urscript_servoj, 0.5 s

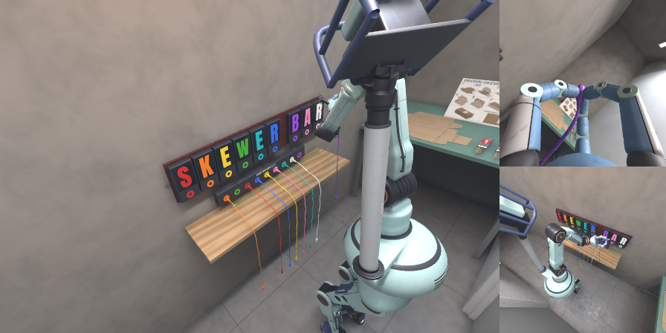R joints 13 3 139 55 -94 43, 351 -288 1289, 28 -89 37, -92 -15 35, 6, tips 0 -15 132, 8 4 132, -9 4 132. Torso joints 271. Base. Camera -244 711 1661, 68 -47 -56, -62 -78 -10
servoj([0.2190, 0.0511, 2.4259, 0.9585, -1.6329, 0.7458])
rq_move(244)
set_thumb([0.000, -0.015, 0.132])
set_index([0.008, 0.004, 0.132])
set_middle([-0.009, 0.004, 0.132])
set_torso([0.271])
set_base([0.000, 0.000, 0.0000])

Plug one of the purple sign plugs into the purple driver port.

servoj([0.2278, 0.3257, 2.4526, 0.8567, -1.6532, 0.9080])
rq_move(255)
set_thumb([-0.001, 0.003, 0.118])
set_index([-0.007, -0.007, 0.116])
set_middle([0.008, -0.012, 0.113])
